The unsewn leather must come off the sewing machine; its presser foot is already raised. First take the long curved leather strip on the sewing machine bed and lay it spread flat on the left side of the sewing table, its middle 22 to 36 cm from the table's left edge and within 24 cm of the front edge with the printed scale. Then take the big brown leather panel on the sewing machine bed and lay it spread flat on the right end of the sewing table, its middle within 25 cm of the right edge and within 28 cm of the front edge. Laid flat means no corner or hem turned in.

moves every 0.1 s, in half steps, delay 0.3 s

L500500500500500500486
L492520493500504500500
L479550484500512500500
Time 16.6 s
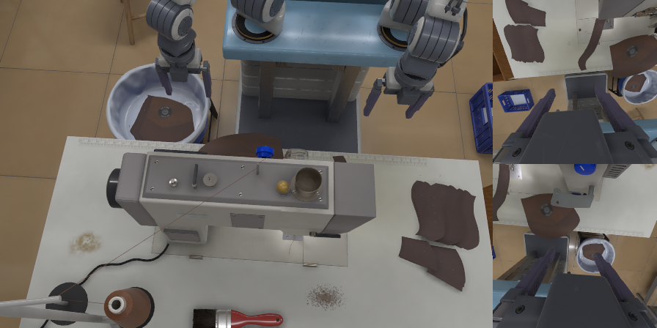C567 R462710384500600500400500507080e499607434 L573704366500600500400500507080e594607429

L464584475500520500500
L454608466500528500500
L449622464500532500500
L447630462500534500500
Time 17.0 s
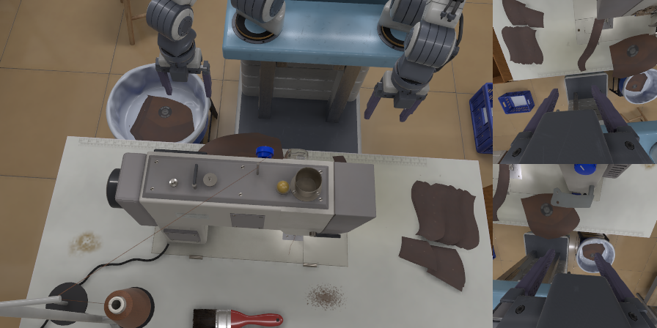C567 R462710384500600500400500507080e499607434 L572706366500600500400500509066e593608427

L447634464500534500500
L449636464498536502500
L451638464498538502500
L453638464498538502500
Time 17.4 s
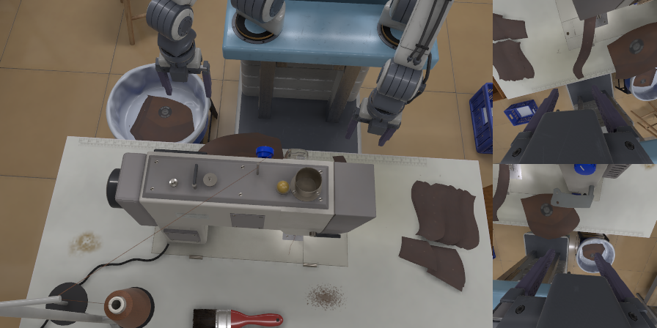C567 R462710384500600500400500507080e499607434 L564726360501600501404500526066e586611410

L454636466500540502500
L456634469500540502500
L462624473498538502500
L468610477498534500500
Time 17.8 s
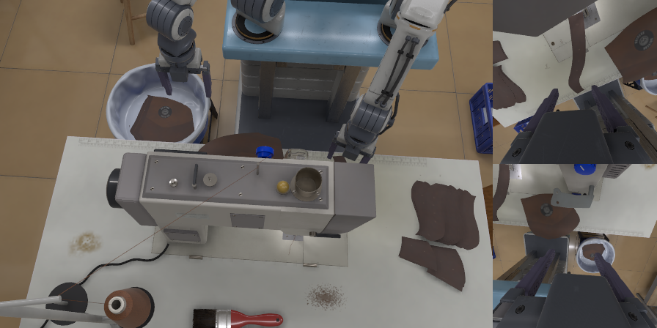C567 R462710384500600500400500507080e499607434 L556747354500600500411500545066e575621392

L477582484498526500500
L487550491
hold
hold
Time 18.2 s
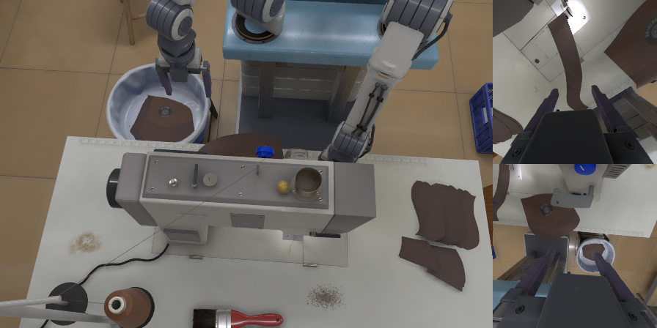C567 R462710384500600500400500507080e499608434 L550766350500600500421500562066e566635378

hold
hold
L500504500
L506522500500502500500
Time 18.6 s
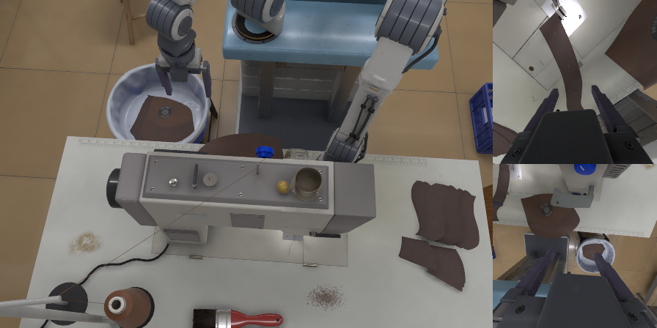C567 R462710384500600500400500507080e499607434 L549771349500600500424500565066e563640375

L512540503500504500500
L512550503
L508546503
L504534500
L502524500
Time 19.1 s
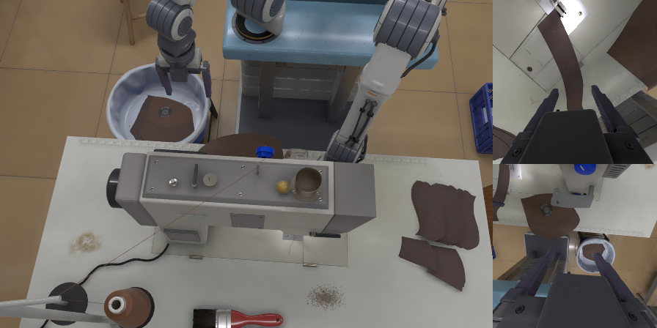C567 R462710384500600500400500507080e499608434 L550774349500600500425500566066e563641374

hold
hold
hold
hold
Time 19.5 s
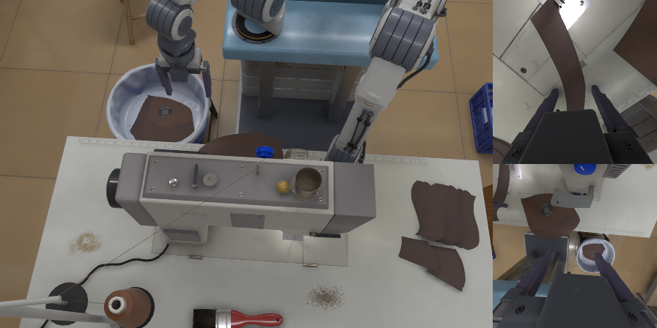C567 R462710384500600500400500507080e499607434 L551779349500600500425500567066e562646371

L500504500
L500500500
hold
L500498500500500500460
L500498500500500500460
L502498500500500500463
hold
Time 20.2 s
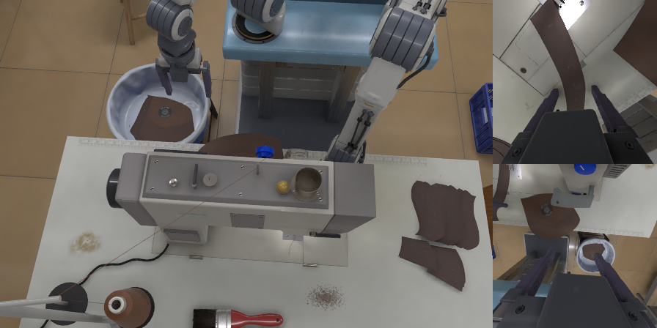C567 R462710384500600500400500507080e499608434 L551779349500600500425500567063e562646371

L502500502
hold
L500498502
L500484500
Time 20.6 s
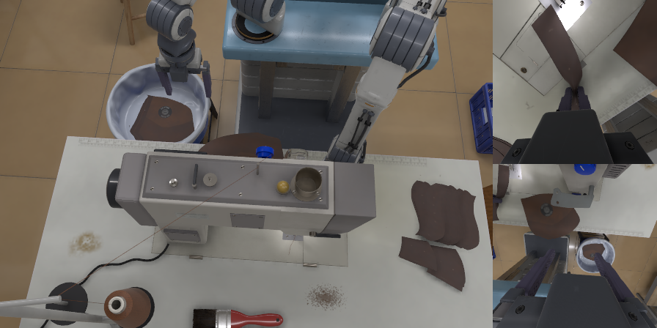C567 R462710384500600500400500507080e499608434 L551779349500600500425500567012e562646371

L500466500
L500444500
L500432500
L500442500
hold
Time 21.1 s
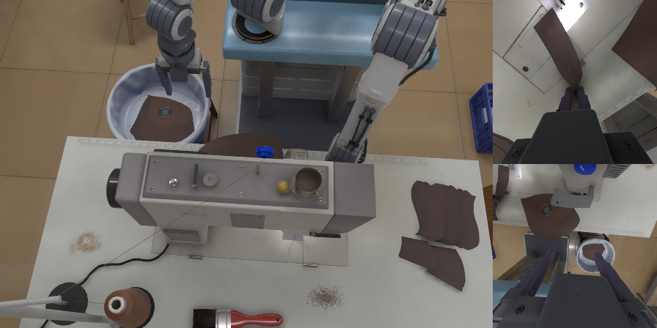C567 R462710384500600500400500507080e499608434 L551776349500600500425500567012e563645372

hold
hold
hold
hold
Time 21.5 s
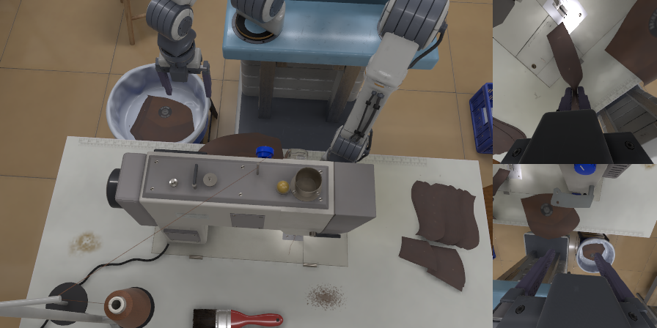C567 R462710384500600500400500507080e499608434 L551768349500600500425500567011e565638376

L530496498500496500500
L562492497500490500500
L599492492500480500500
L619494487500474500500
L628502476500468500500
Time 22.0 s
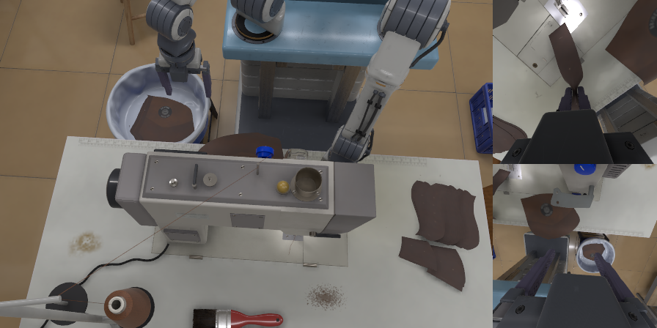C567 R462710384500600500400500507080e499608434 L551768349500600500425500566011e565637376

L629514468500466500500
L611532465500470500500
L589550469500478498500
L560558477500486498500
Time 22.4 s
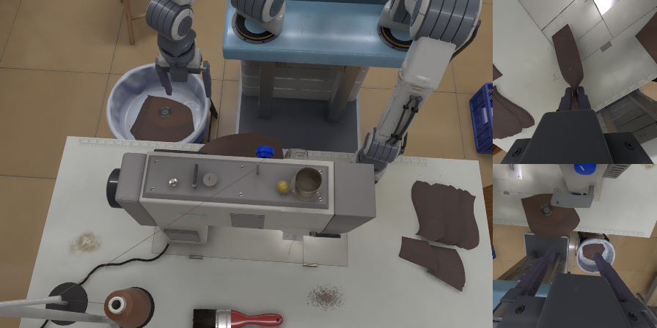C567 R462710384500600500400500507080e499608434 L568767347500600500418500557011e576635374

L535560487
L519544491
hold
hold
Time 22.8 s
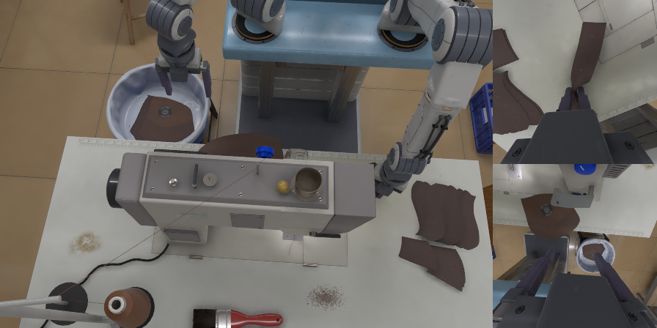C567 R462710384500600500400500507080e499608434 L583773343500600500411499545011e586640367

hold
hold
R517528493 L500500500500500500540
R533556487 L500500500500500500540
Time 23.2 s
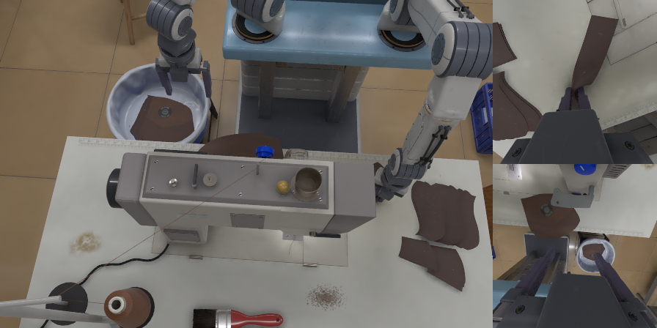C567 R462710384500600500400500507080e499607434 L585778341500600500410500544011e587645364

R552588480 L500500500500500500540
R562604477 L500500500500500500519
R568614475
R568620475 L500494502
R568622473 L500470502
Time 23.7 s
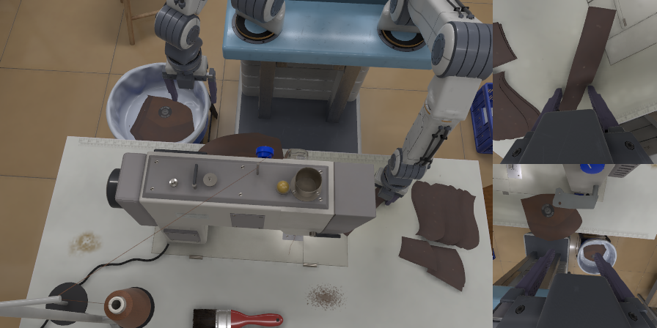C567 R466716382500600500400500507080e498608431 L585779341500600500410500544056e587645364

R566622473 L502438504
R564624475 L506408506
R562624477 L513388515
R558622478 L518380523
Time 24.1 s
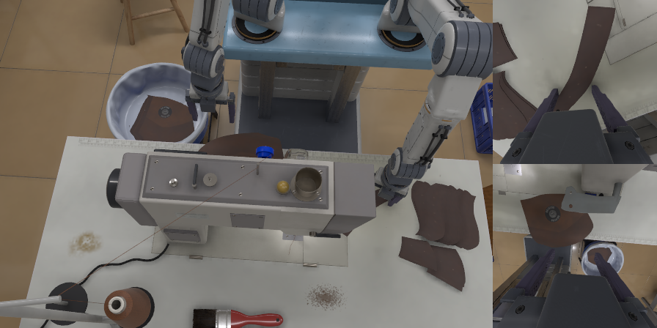C567 R476734378500600501400500507080e493611417 L585778342500600500410500544067e587644364

R554618482 L524378530
R547606484 L525386534
R539592487 L524398532
R527562490 L518430523
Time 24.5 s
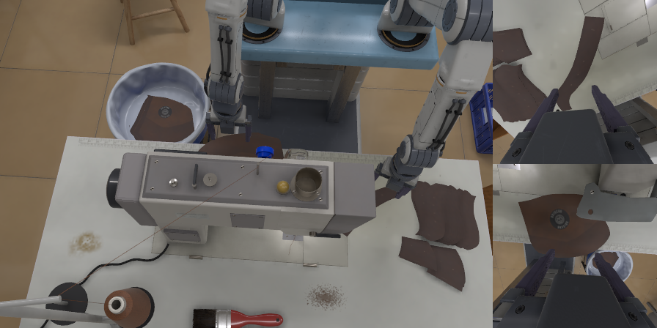C567 R486754374500600501400500507080e492620396 L586762343500600500410500544067e589632374

L509460515
R504514498 L504484506
hold
hold
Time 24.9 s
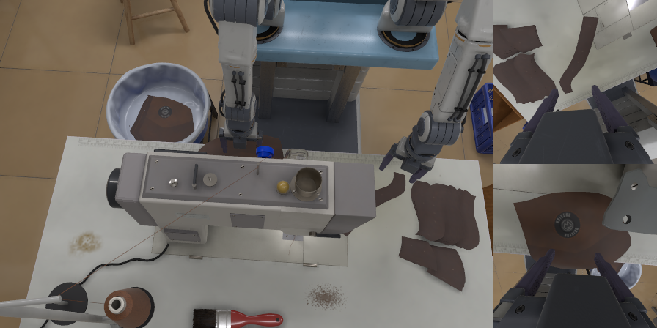C567 R492768372500600500400500507080e494632381 L590747348500600500410500544067e592621388

R500500500
L498504498500502500500
L485524487500510500500
L470550474500520500500
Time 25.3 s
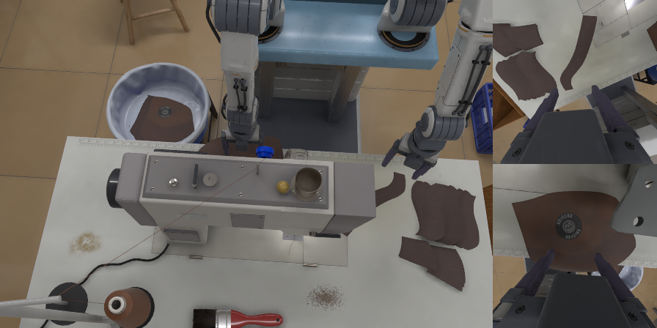C567 R493770372500600500400500507080e494634379 L591744349500600500410500544067e593619390

L453576460500528500500
L444594451500534500500
L440602447500536500500
L438602447498538500500
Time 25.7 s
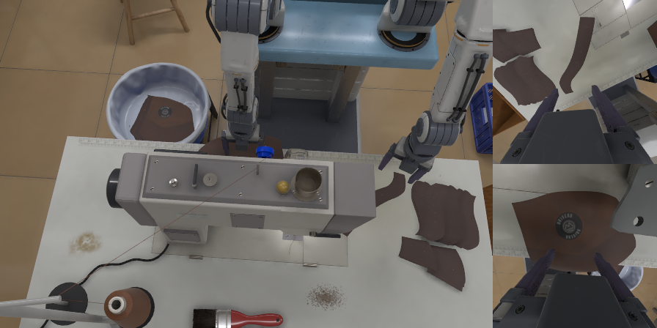C567 R493770372500600500400500507080e494634379 L588748346500600500413500549067e592621387

L444594451498534502500
L451582460498530502500
L466570471500520502500
L481558484
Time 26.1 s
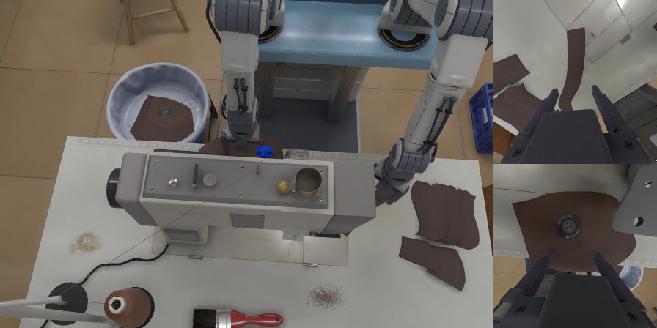C567 R493770372500600500400500507080e494634379 L579763338501600501424500565067e585633373

L492548493
L498540498498502500500
L498532500
L500524500
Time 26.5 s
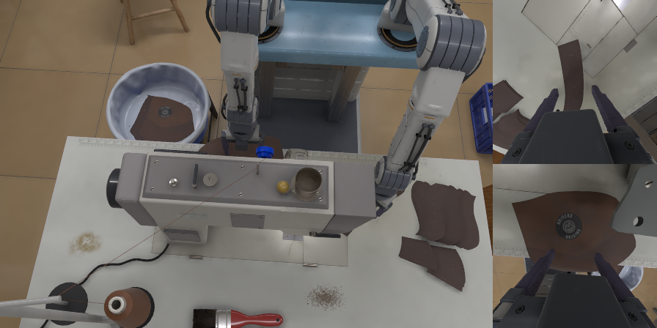C567 R493770372500600500400500507080e494634379 L574773334500600501431500573067e581644366

hold
L500506500
hold
hold
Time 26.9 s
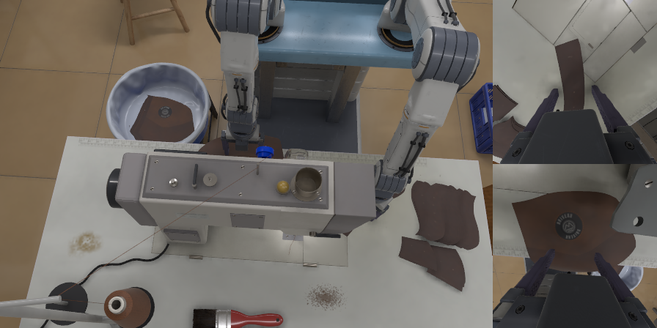C567 R493770372500600500400500507080e494634379 L574779334500600500432500573067e580648363

L500502500
L500500500500500500460
L500498500500500500460
L500498500500500500460
L500500500500500500490
L500498500500500500490
L500500500500500500490
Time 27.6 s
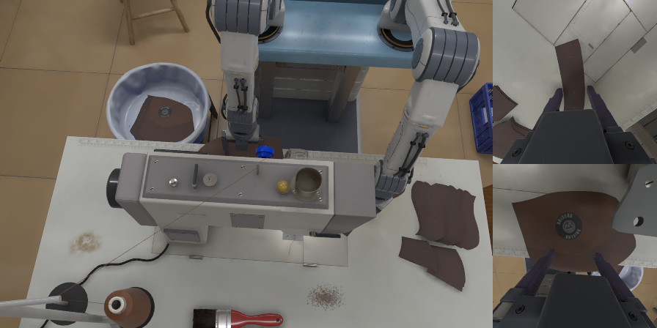C567 R493770372500600500400500507080e494634379 L574779334500600500432500573034e580648363

L500500500500500500494
hold
L500498500
L500486500
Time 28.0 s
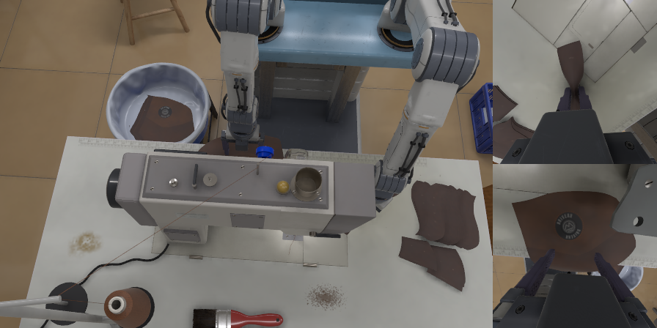C567 R493770372500600500400500507080e494634379 L574779334500600500432500573014e580648363

L502472498500498500500
L507464489500490500500
L512464477500482500505
L519468463500472500500
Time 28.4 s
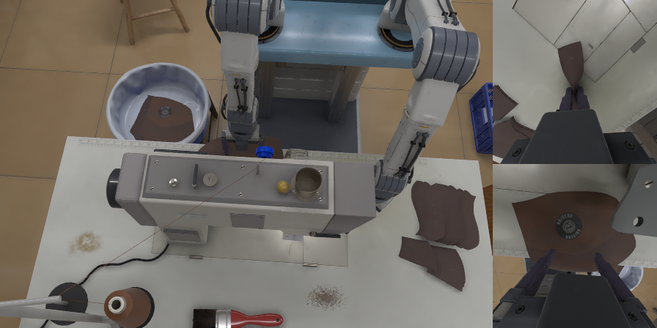C567 R493770372500600500400500507080e494634379 L574778334500600500432500573009e580648363

L524474454500464500497
L528486452500460500495
L530498454500458500500
L529512464500462500500
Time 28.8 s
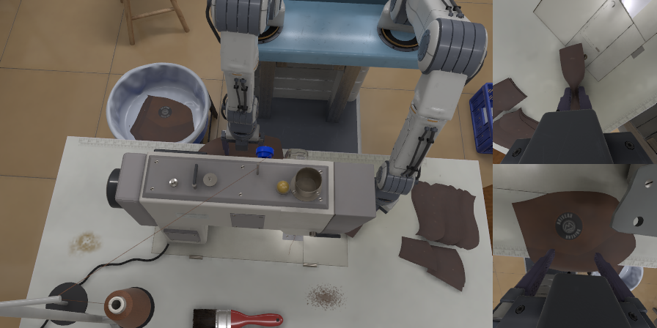C567 R493770372500600500400500507080e494634379 L576773330500600500425500566014e582645365

L524522470500466500500
L518534479
L513538485
L507532492500496500505
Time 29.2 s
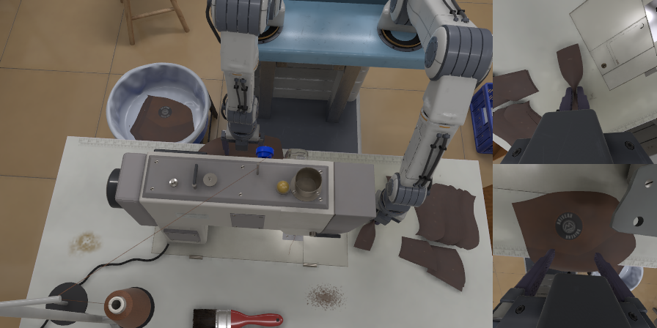C567 R493770372500600500400500507080e494634379 L580773324500600500413500549009e585646363

hold
hold
L500502498500500500496
hold
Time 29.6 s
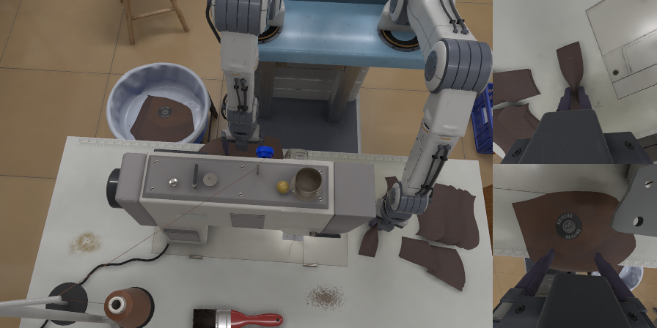C567 R493770372500600500400500507080e494634379 L582778321500600500410500543014e586651360

hold
hold
hold
L500500502500500500540
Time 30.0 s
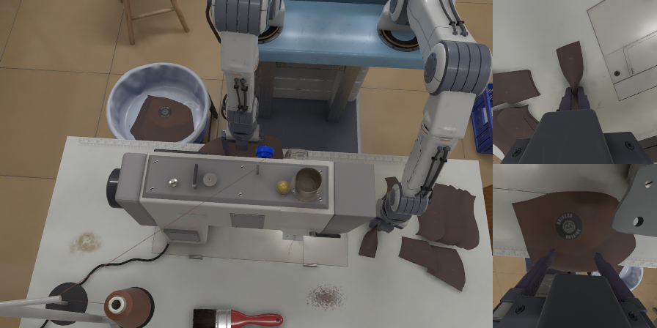C567 R493770372500600500400500507080e494634379 L582778321500600500409500542010e586652360

L500500502500500500540
L500500500500500500540
L500500500500500500523
hold
hold
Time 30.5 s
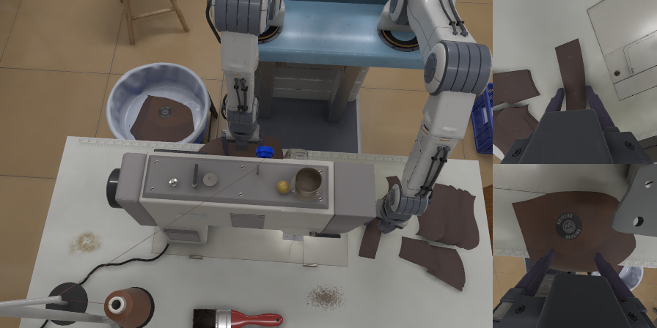C567 R493770372500600500400500507080e494634379 L582778321500600500409500542052e586652360

L500484500
L502454502
L504420504
L509394511
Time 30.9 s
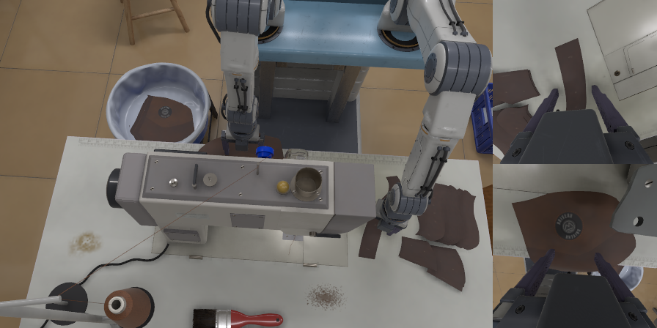C567 R493770372500600500400500507080e494634379 L582778321500600500409500542066e586652359

L515382519
L522378528
L526382532
L525390534
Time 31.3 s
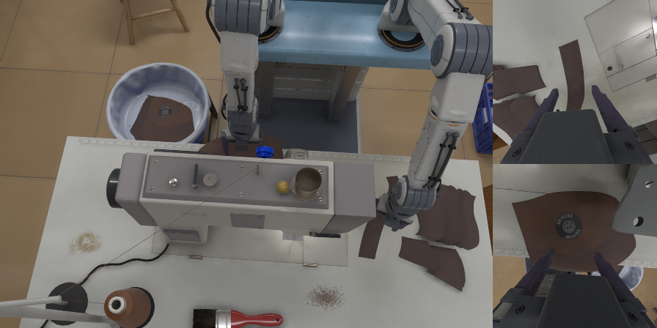C567 R493770372500600500400500507080e494634379 L583767322500600500409500542066e587645364

L520414528
L513446519
L507474509
hold
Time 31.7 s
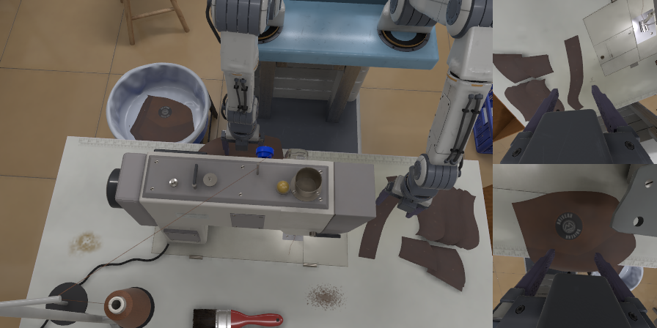C567 R493770372500600500400500507080e494634379 L586751326500600500409500543066e590632374

hold
hold
hold
R500522500
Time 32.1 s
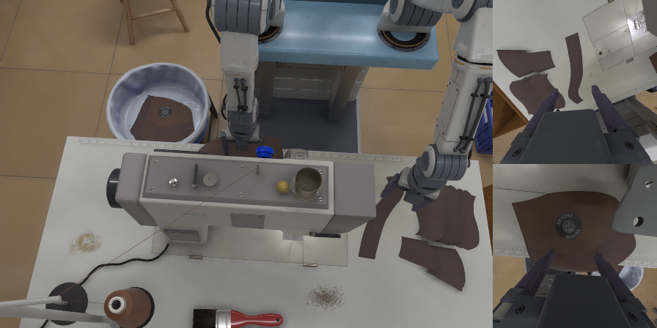C567 R493770372500600500400500507080e494634379 L587744328500600500409500542066e591627379

R500544500
R500554500
R500550500
R500536500
R500524500
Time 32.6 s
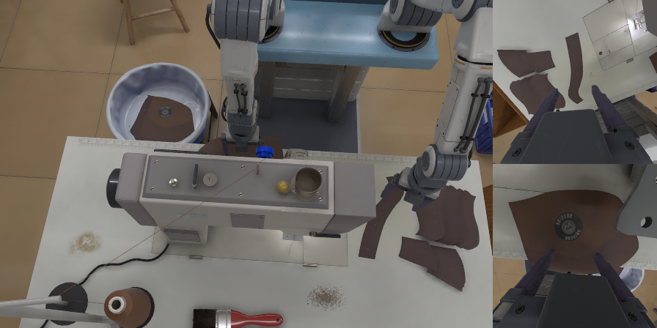C567 R493774372500600500400500507080e494636377 L587744328500600500409500542066e591627379

R500514500
R500512500500500500490
R500512500500500500490
R500512500500500500490
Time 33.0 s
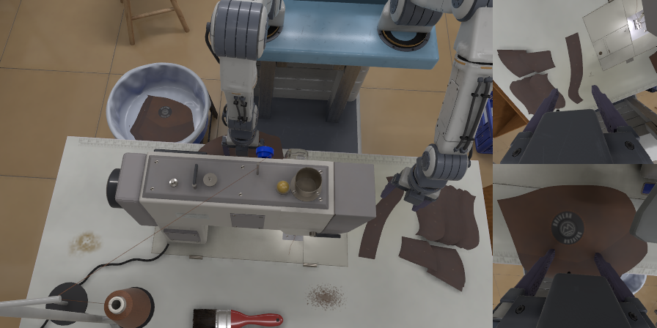C567 R493779372500600500400500507080e493642373 L587744328500600500409500542066e591627379

R500512500500500500490
R500512500500500500490
R500512502500500500490
R500512502500500500490
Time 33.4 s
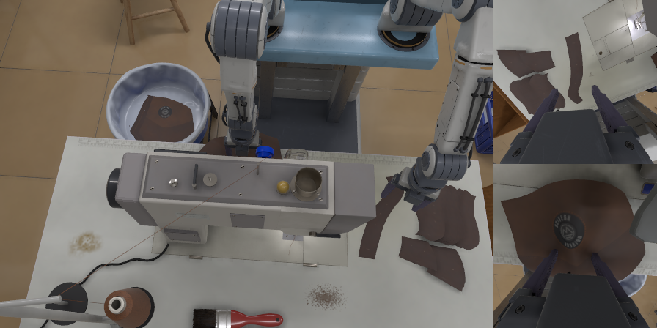C567 R493779372500600500400500507063e493642373 L588744328500600500409500542066e591627379

R500512502500500500490
R500512502502500500490
R500512502502500500490
R500512500502500500490
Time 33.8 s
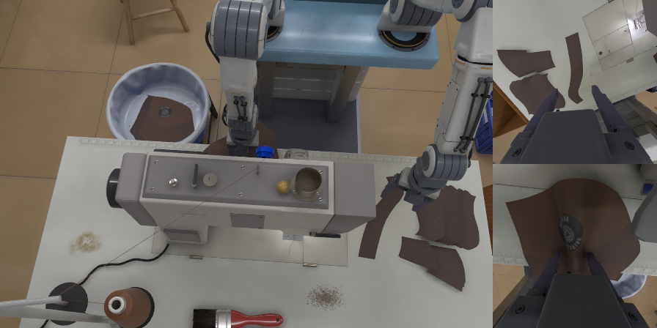C567 R493779372500600499400500507045e493642373 L588744328500600500409500542066e591627379

R500512500500500500490
R500512500500500500490
R500512500500500500490
R500512502500500500490
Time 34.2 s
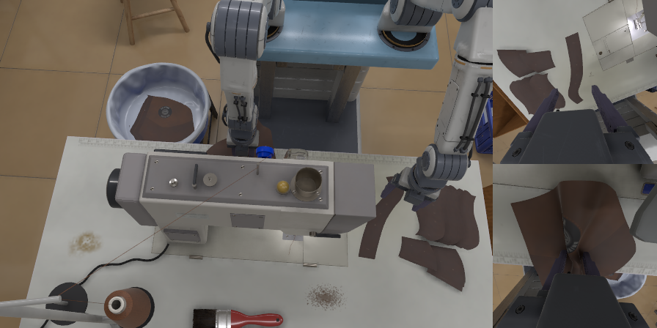C567 R493779372500600500400500507027e493642373 L588744328500600500409500542066e591627379

R500512502500500500491
R500512502500500500492
R500512502502500500494
R500512502502500500495
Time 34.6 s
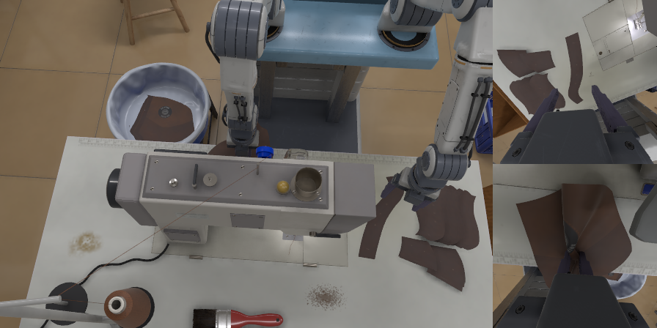C567 R493779372500600500400500507012e493642373 L588744328500600500409500542066e591627379

R500512502502500500495
R500510502
R500496502
R500480502
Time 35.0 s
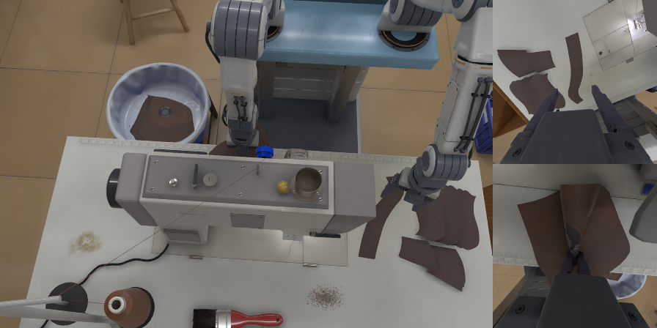C567 R493779372500600500400500507008e493642373 L588744328500600500409500542066e591627379

R496458506
R491444507
R489452507
hold
hold
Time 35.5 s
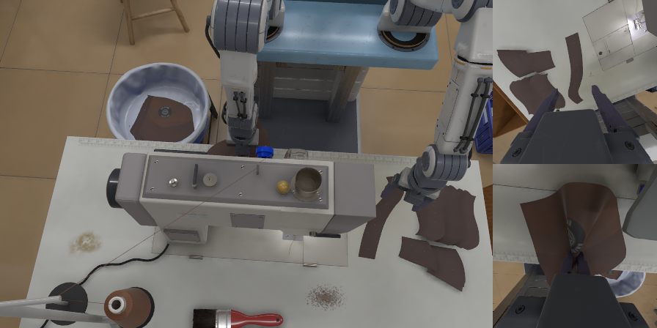C567 R493775372500600500400500507008e493639375 L587744328500600500409500542066e591627379

hold
R500498500
hold
hold
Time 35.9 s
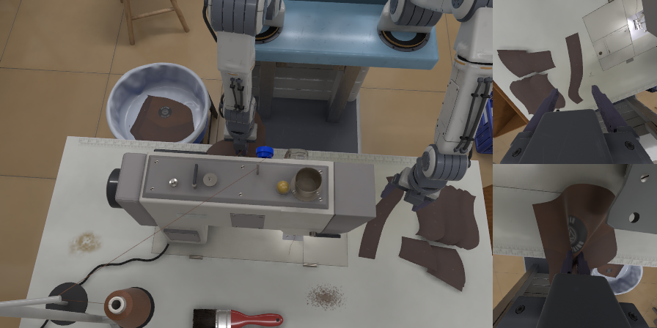C567 R492771373500600500400500507008e493634379 L587744328500600500409500542066e591627379

R466500501
R429500505500502500500
R391500508500504500500
R369500510500504500500
R357500511500506500500
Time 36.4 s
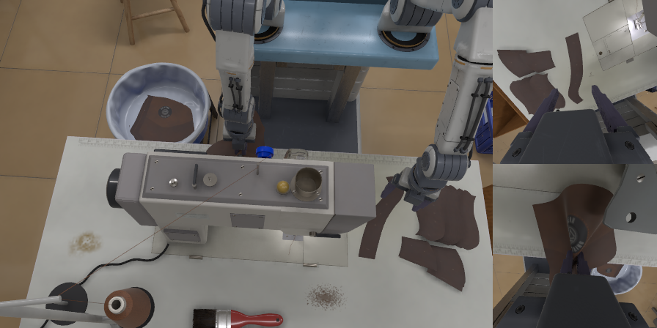C567 R490770373500600500400500507008e492634380 L588744328500600500409500542066e591627379

R351498512
R347498512500506500500
R347498512500506502500
R347500512500506502500
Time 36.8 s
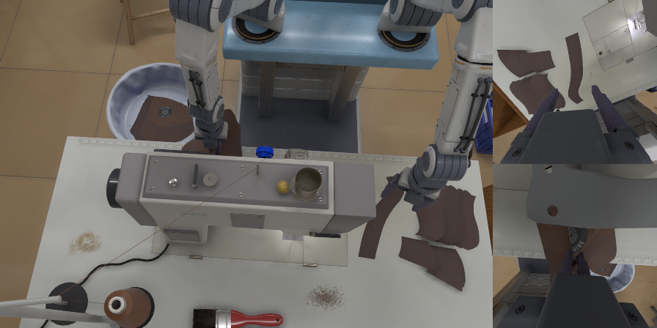C567 R473771374500600500400500509008e478634384 L587744328500600500409500542066e591627379

R347500508500506502500
R348500496500506502500
R351502478500506500500
R361504455
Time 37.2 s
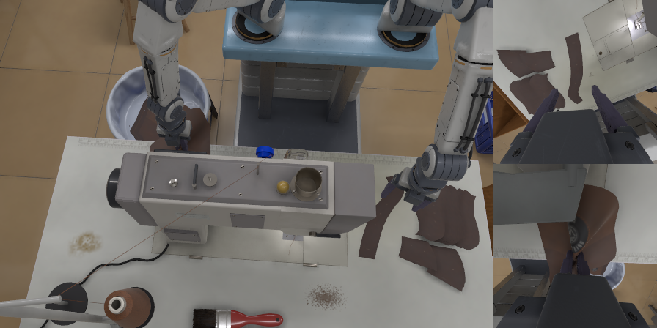C567 R447770376500600500401500513008e463636391 L587744328500600500409500542066e591627379

R371506434
R385508411
R396508398
R408512393
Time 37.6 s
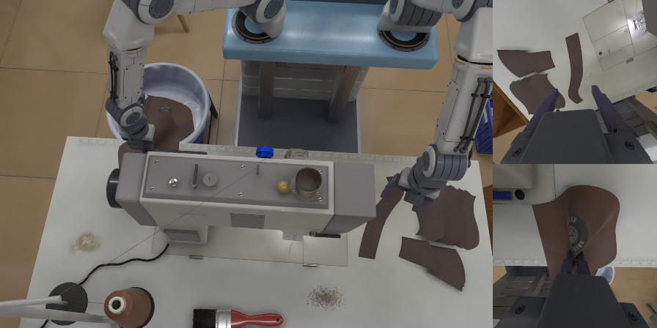C567 R424771372501600500401501516008e452642395 L587744328500600500409500542066e591627379

R420516399
R440530421
R460540447
R478536472
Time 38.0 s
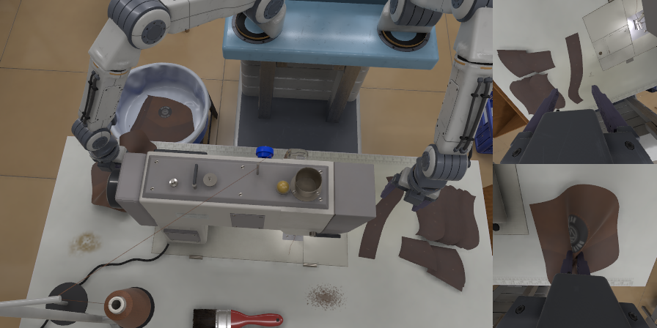C567 R410772359501600501401501516008e447654391 L587744328500600500409500542066e591627379

hold
R494510494
hold
hold
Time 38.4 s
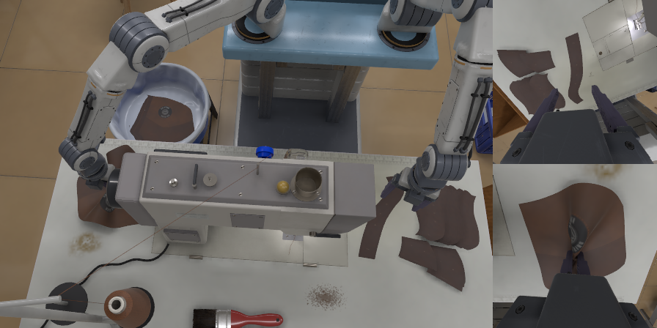C567 R402778349501600501401501516008e444666386 L587744328500600500409500542066e591627379

hold
R500502500500500500540
R500502500500500500540
R500502500500500500540
